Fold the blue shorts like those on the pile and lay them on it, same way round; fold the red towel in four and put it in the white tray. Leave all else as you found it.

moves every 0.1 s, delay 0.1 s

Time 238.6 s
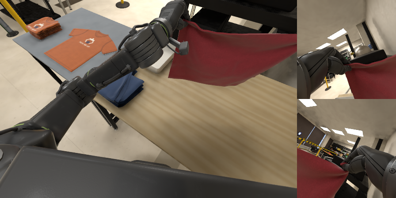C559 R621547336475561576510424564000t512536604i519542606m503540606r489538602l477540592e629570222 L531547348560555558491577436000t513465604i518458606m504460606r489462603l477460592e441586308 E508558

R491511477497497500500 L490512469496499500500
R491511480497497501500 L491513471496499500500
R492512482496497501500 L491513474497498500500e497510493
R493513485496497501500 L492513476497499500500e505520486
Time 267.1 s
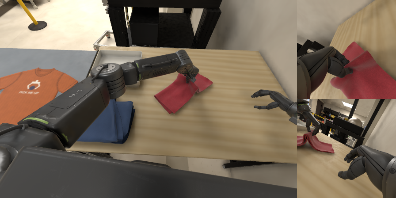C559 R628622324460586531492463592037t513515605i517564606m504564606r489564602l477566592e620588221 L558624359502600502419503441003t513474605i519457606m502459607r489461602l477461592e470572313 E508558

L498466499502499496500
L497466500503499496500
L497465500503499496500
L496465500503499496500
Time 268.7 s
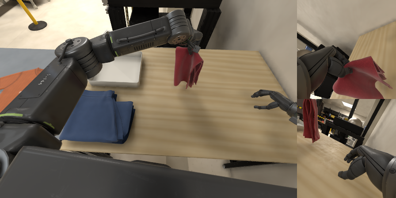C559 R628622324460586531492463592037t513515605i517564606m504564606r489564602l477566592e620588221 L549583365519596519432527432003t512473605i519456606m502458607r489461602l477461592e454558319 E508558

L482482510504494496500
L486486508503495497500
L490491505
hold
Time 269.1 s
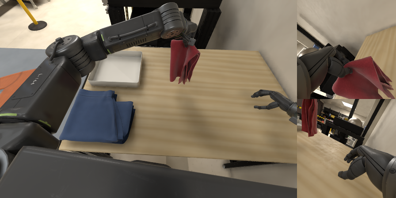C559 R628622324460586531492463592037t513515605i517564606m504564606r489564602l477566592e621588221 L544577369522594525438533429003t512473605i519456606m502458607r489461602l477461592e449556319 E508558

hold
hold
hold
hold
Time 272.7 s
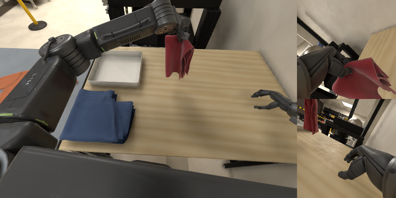C559 R628622324460586531492463592037t513515605i517564606m504564606r489564602l477566592e620588221 L536574375522594528444535425003t512473605i519456606m502458607r489461602l477461592e444556318 E508558

L479493513502494499500
L479494513501494500500
L479494513501494500500
L479494513501495499500
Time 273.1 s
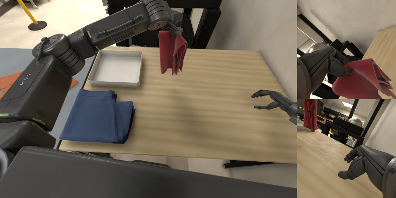C559 R628622324460586531492463592037t513515605i517564606m504564606r489564602l477566592e621588221 L530572379520593531449537423003t512473605i519456606m502457607r489461602l477461592e441556318 E508558

L479494513502495499500
L479495513502495499500
L478497513502494499500
L478498512501494499500
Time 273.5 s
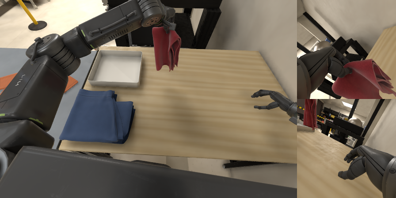C559 R628622324460586531492463592037t513515605i517564606m504564606r489564602l477566592e621588221 L522570385519592534454539420003t511473605i519456606m502457608r489461602l477461592e437555317 E508558

L478499512501494499500
L478499512501495500500m503515491
L478499512501495500500
L478498512500495500500
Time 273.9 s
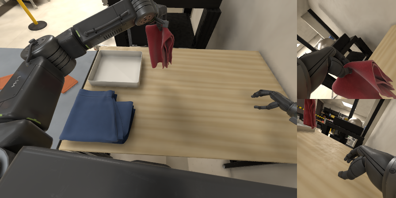C559 R628622324460586531492463592037t513515605i517564606m504564606r489564602l477566592e621588221 L515570389517592536460540418003t511472605i519456606m503457608r489461603l477461592e434556317 E508558

L478498512500495500500
L477499512500495500500
L477499512501495500500
L477499512501494500500e493498498
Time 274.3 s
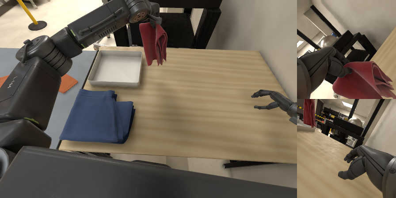C559 R628622324460586531492463592037t513515605i517564606m504564606r489564602l477566592e621588221 L509570393515592536464539415003t511472605i519456606m503457608r489461603l477461592e432556316 E508558

L477499512501494500500e493497498
L477499511500495500500
L478499511500495499500
L477499511500495499500
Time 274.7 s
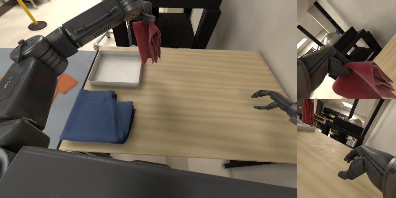C559 R628623324460586531492463592037t513515605i517564606m504564606r489564602l477566592e621588221 L501571398513592538469540414003t511472605i519456606m503457608r489461603l477461592e429555316 E508558

L477499511501495500500
L477499511501495500500
L477499511501495500500
L477499511500494500500
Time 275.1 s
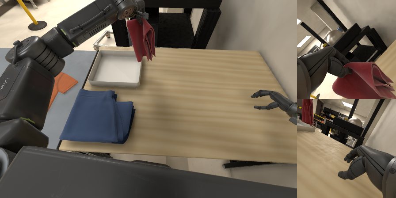C559 R628623324460586531492463592037t513515605i517564606m504564606r489564602l477566592e621588221 L493570402511591539475541412003t511472605i519456606m503456608r489461603l477461592e427555315 E508558

L476499510500494500500
L476499510500494500500
L476499509501495500500
L477499509501495500500
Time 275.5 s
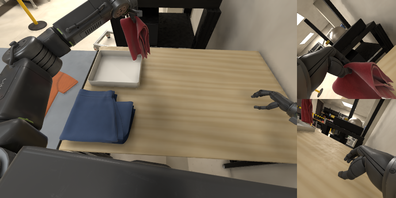C559 R628623324460586531492463592037t513515605i517564606m504564606r489564602l477566592e621588221 L485570406508591540481541411003t511472605i519457606m503456608r489460603l477461592e425555314 E508558

L477499509501495500500
L476499508500495500500e496497499
L476500508500495500500e495497498
L475500507500496500500e494497498
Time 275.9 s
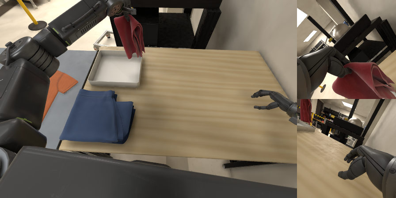C559 R628623324460586531492463592037t513515605i517564606m504564606r489564602l477566592e621588221 L477571410506591540486541410003t510472605i519457606m503456608r489460603l477461592e423555313 E508558

L473500507500496500500e494498498
L471502507499496500500e493500496
L470503507499497500500e493498497
L470505507499497500500e494501497
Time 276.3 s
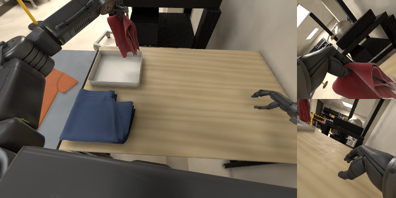C559 R628622324460586531492463592037t513515605i517564606m504564606r489564602l477566592e621588221 L469571412504592540490540409003t510472605i519457606m503456608r489460603l477461592e421554313 E508558

L470505506499497500500e494502497
L473507506499497500500e496502498
L477507505499497500500
L483509505499497500500
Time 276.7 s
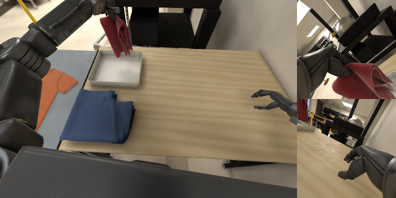C559 R628622324460586531492463592037t513515605i517564606m504564606r489564602l477566592e621588221 L459573415503592539493539408003t510473605i519457606m503456608r489460603l477461592e418554311 E508558

L488510504499497500500
L493514504498498500500
L497518504498499500500
L499522504498499500500
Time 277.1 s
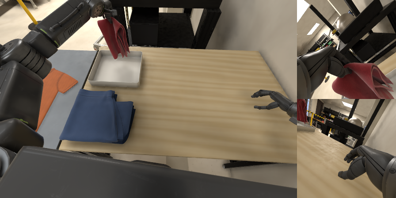C559 R628622324460586531492463592037t513515605i517564606m504564606r489564602l477566592e621588221 L455579417502593537495537407003t510473605i519457606m503456608r489460603l477461592e419556312 E508558

L500524504498499500500
L500523506
L500521508501500500500
L500518511
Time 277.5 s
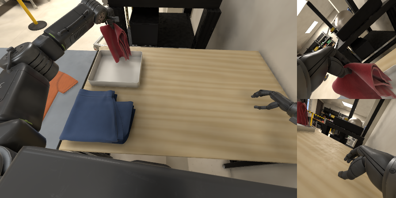C559 R628622324460586531492463592037t513515605i517564606m504564606r489564602l477566592e621588221 L455586419502594535496535406003t510473605i519457606m503456608r489460603l477461592e422558312 E508558

L500514512502500500500
L500510512502500500500
L500507509502500500500
L499504505
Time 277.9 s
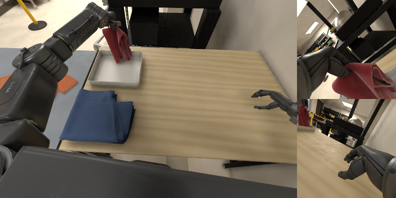C559 R628622324460586531492463593037t513515605i517564606m504564606r489564602l477566592e621588221 L456591424502593537495537407003t510473605i519457606m503456608r489460603l477461592e428560314 E508558

hold
hold
L499499499
hold
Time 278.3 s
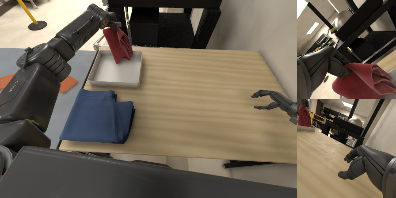C559 R628622324460586531492463592037t513515605i517564606m504564606r489564602l477566592e621588221 L455592424502593538495538407003t510473605i519457606m503456608r489460603l477461592e429560315 E508558

hold
hold
hold
hold
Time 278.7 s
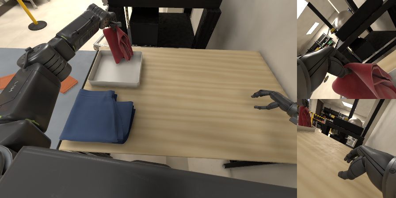C559 R628622324460586531492463593037t513515605i517564606m504564606r489564602l477566592e621588221 L456592425502593538495538407003t510473605i519457606m503456608r489460603l477461592e429560315 E508558

hold
hold
hold
hold
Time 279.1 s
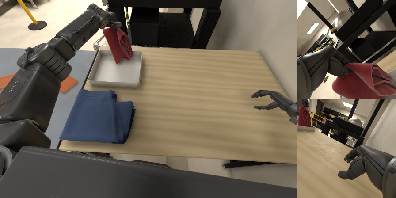C559 R628622324460586531492463592037t513515605i517564606m504564606r489564602l477566592e621588221 L456592425502593538495538407003t510473605i519457606m503456608r489460603l477461592e429560315 E508558

hold
hold
hold
hold
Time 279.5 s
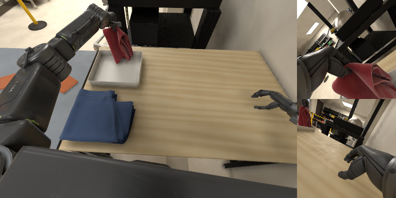C559 R628622324460586531492463592037t513515605i517564606m504564606r489564602l477566592e621588221 L456592425502593538495538407003t510473605i519457606m503456608r489460603l477461592e429560315 E508558

hold
hold
hold
hold
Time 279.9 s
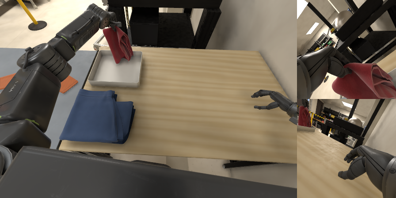C559 R628622324460586531492463592037t513515605i517564606m504564606r489564602l477566592e621588221 L456592425502593538495538407003t510473605i519457606m503456608r489460603l477461592e429560315 E508558

hold
hold
hold
hold
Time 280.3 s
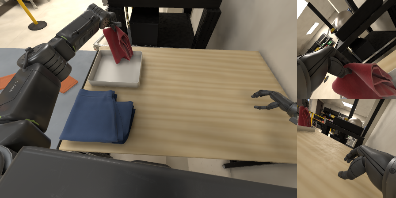C559 R628622324460586531492463592037t513515605i517564606m504564606r489564602l477566592e621588221 L456592425502593538495538407003t510473605i519457606m503456608r489460603l477461592e429560315 E508558

hold
hold
hold
hold
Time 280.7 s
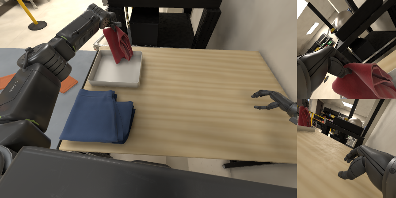C559 R628622324460586531492463592037t513515605i517564606m504564606r489564602l477566592e621588221 L456592425502593538495538407003t510473605i519457606m503456608r489460603l477461592e429560315 E508558

L499501494
L498504490
L498508484
L497510480
L497511478
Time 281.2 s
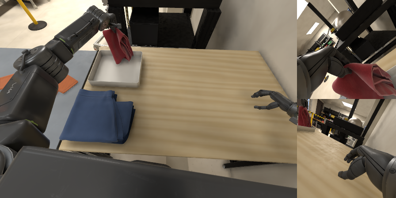C559 R628622324460586531492463592037t513515605i517564606m504564606r489564602l477566592e621588221 L455593422502593538495538408003t510473605i519457606m503456608r489460603l477461592e426562313 E508558

L497512477e479507490
L497512477
L497513477
L497513478
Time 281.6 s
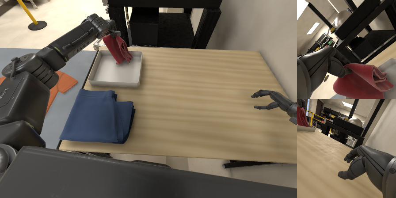C559 R628622324460586531492463592037t513515605i517564606m504564606r489564602l477566592e621588221 L455598414501592538495538408003t510473605i519457606m503456608r489460603l477461592e416565308 E508558

L497513477
L497512477
L497512477
L497512477
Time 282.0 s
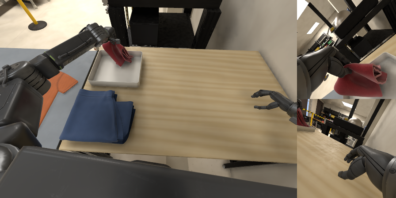C559 R628622324460586531492463592037t513515605i517564606m504564606r489564602l477566592e621588221 L454602407502592538496538408003t510473605i519457606m503456608r489460603l477461592e412568305 E508558

L496512477
L496512478
L496512478
L496513479
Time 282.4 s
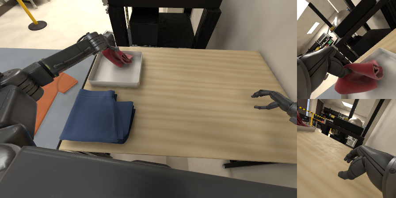C559 R628622324460586531492463592037t513515605i517564606m504564606r489564602l477566592e621588221 L453606400502592538495538408003t510473605i519457606m503456608r489460603l477461592e407570300 E508558

L497515479
L497515480499500500500e491503491
L497516481e492503491
L496517481498500500500e492503491
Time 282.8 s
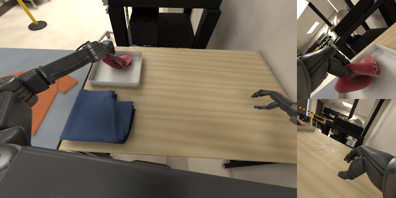C559 R628622324460586531492463592037t513515605i517564606m504564606r489564602l477566592e621588221 L452612392502593538495538408003t510473605i519457606m503456608r489460603l477461592e402572295 E508558

L497518482e494504492
L497518482498500500500
L497518483
L498519484498500500500
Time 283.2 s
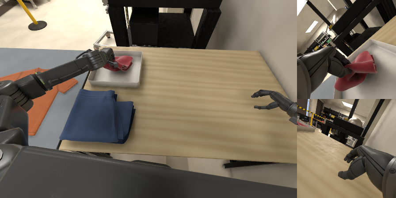C559 R628622324460586531492463592037t513515605i517564606m504564606r489564602l477566592e621588221 L451618387502593536495536407003t510473605i519457606m503456608r489460603l477461592e400574292 E508558

L498520485
L498520486498500500500
L498520487497500500500
L499520489
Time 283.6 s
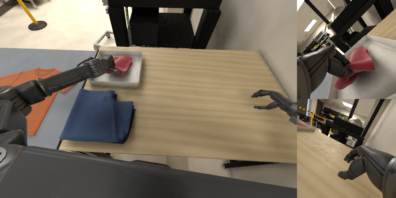C559 R628622324460586531492463593037t513515605i517564606m504564606r489564602l477566592e621588222 L451626381502594534495534406003t510473605i519457606m503456608r489460603l477461592e398577289 E508558

L499519491498500500500
L499516493498500500500
L499512495
hold
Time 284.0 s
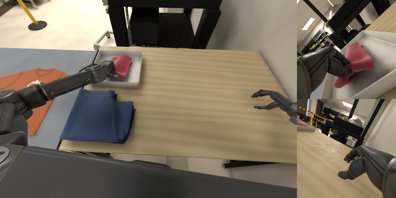C559 R628622324460586531492463593037t513515605i517564606m504564606r489564602l477566592e621588222 L451631379501595532495532405003t510473605i519457606m503456608r489460603l477461592e399578288 E508558

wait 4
L500500499
hold
hold
hold
L502499499500499500500
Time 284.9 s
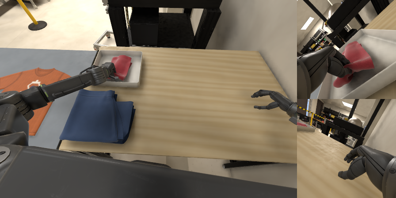C559 R628622324460586531492463592037t513515605i517564606m504564606r489564602l477566592e621588222 L451633378501595531495531405003t510473605i519457606m503456608r489460603l477461592e399579288 E508558

L505500498500498500500
L509500497500497499500
L512500497500496499500
L513500497500496500500
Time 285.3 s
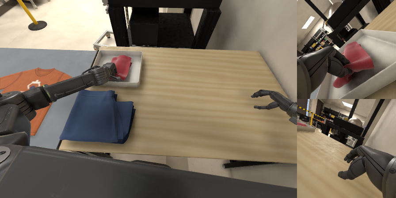C559 R628622324460586531492463593037t513515605i517564606m504564606r489564602l477566592e621588222 L453634378501595531497531405003t510473605i519457606m503456608r489460603l477461592e400580289 E508558

L514500497500496500500
L514501497500496500500
L514501498500495500500
L514501498500495500500
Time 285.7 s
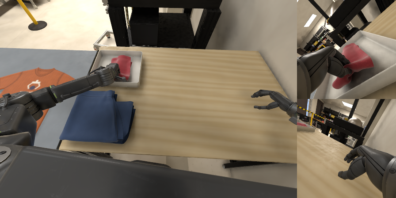C559 R628622324460586531492463593037t513515605i517564606m504564606r489564602l477566592e621588222 L458634377500595531502531405003t510473605i519457606m503456608r489460603l477461592e403583290 E508558

L513501498500496500500
L512501497500496500500e511503507
L511501498
L509500498500497500500
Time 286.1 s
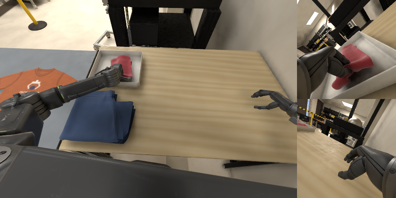C559 R628623324460586531492463593037t513515605i517564606m504564606r489564602l477566592e621588222 L463635376498595531507531405003t510473605i519457606m503456608r489460603l477461592e408585293 E508558

L507500499
Lt508461479
hold
hold
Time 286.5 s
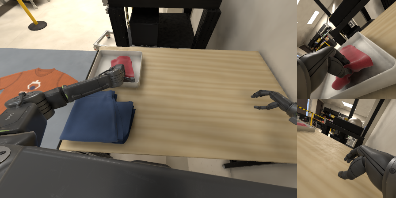C559 R628623324460586531492463592037t513515605i517564606m504564606r489564602l477566592e621588222 L465635376497595531509531405003t509473605i519457606m503456608r489460603l477461592e409586293 E508558

hold
L499495502
L498489506501500500500
L497483510502501500500
L496478513502502500500
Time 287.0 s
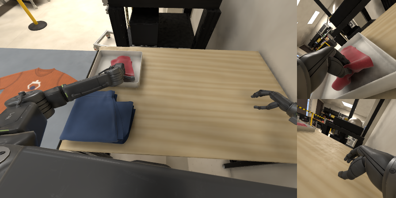C559 R628623324460586531492463592037t513515605i517564606m504564606r489564602l477566592e621588222 L465632378497595532508532406003t509473605i519457606m503456608r489460603l477461592e409585294 E508558

L495476514503502500500
L495474515503502500500
L495475514503502500500
L495474514503502500500
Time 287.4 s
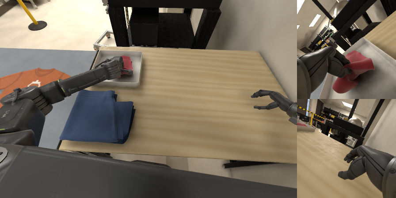C559 R628623324460586531492463592037t513515605i517564606m504564606r489564602l477566592e621588222 L463625383498594534506535406003t509473605i519457606m503456608r489460603l477461592e409582295 E508558

L494474514504502500500
L493473513504503500500
L493473513505503500500
L492473514506503500500e495488503
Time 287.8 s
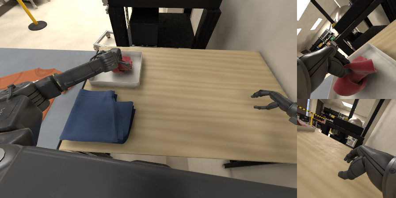C559 R628623324460586531492463592037t513515605i517564606m504564606r489564602l477566592e621588221 L461616388499592538503538408003t510473605i519457606m503456608r489460603l477461592e408579297 E508558

L492473514506503500500
L491474514506503499500
L491474513506503499500
L491473512506503500500
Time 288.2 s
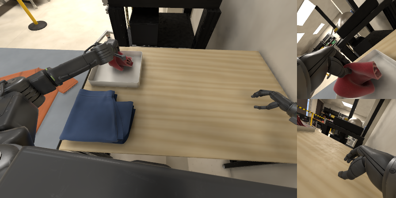C559 R628622324460586531492463592037t513515605i517564606m504564606r489564602l477566592e621588221 L458606394501589545500545411003t510472605i519457606m503456608r489460603l477461592e406574298 E508558

L492472509507503500500
L493473506507503500500
L494473503507502500500
L495472500507501499500
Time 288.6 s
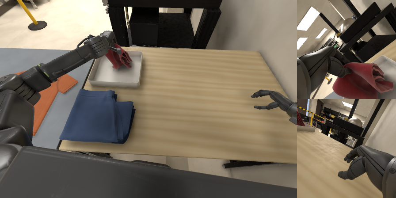C559 R628622324460586531492463592037t513515605i517564606m504564606r489564602l477566592e621588221 L456596397502585552496552415003t510472605i519457606m503456608r489460603l477461592e404572297 E508558

L496472496507500499500
L496472493508500499500e492493496
L496473490508500500500e490492494
L497473488508500500500
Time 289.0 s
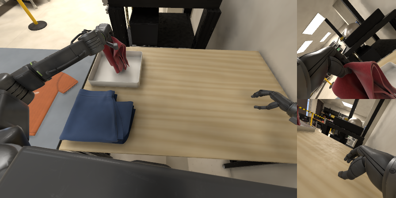C559 R628622324460586531492463593037t513515605i517564606m504564606r489564602l477566592e621588221 L455588396503581558497558419003t510472604i519457606m503455608r489460603l477461592e402570296 E508558

L497474486507500500500
L498476486506500499500
L498480487505500499500
L498485489504500499500
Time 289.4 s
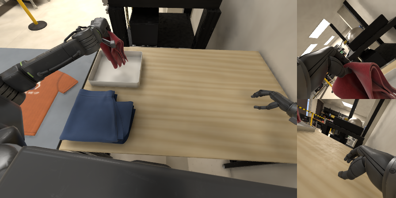C559 R628623324460586531492463592037t513515605i517564606m504564606r489564602l477566592e621588222 L455578392503576565497565424003t510472604i519456606m503455608r489460603l477461592e397568293 E508558

hold
L499496496
L500498498
hold
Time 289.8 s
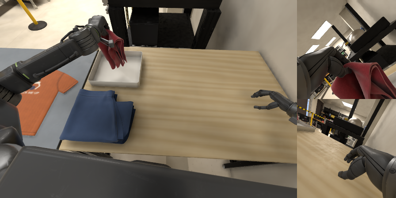C559 R628623324460586531492463593037t513515605i517564606m504564606r489564602l477566592e621588222 L454576390503575567497567425003t510472604i519456606m503455608r489460603l477461592e396567292 E508558

hold
hold
hold
hold
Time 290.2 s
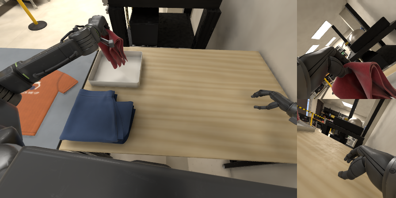C559 R628623324460586531492463592037t513515605i517564606m504564606r489564602l477566592e621588221 L454576390503575567497567425003t510472604i519456606m503455608r489460603l477461592e396567292 E508558

hold
hold
hold
hold
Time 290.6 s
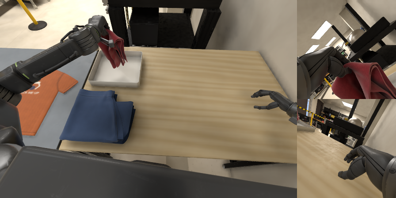C559 R628623324460586531492463593037t513515605i517564606m504564606r489564602l477566592e621588221 L454576390503575567497567425003t510472604i519456606m503455608r489460603l477461592e396567292 E508558

hold
hold
hold
hold
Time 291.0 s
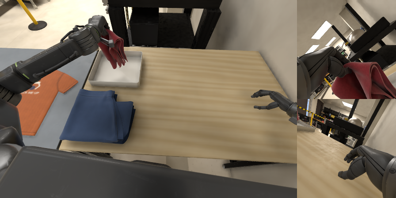C559 R628623324460586531492463593037t513515605i517564606m504564606r489564602l477566592e621588221 L454576390503575567497567425003t510472604i519456606m503455608r489460603l477461592e396567292 E508558

hold
hold
hold
hold
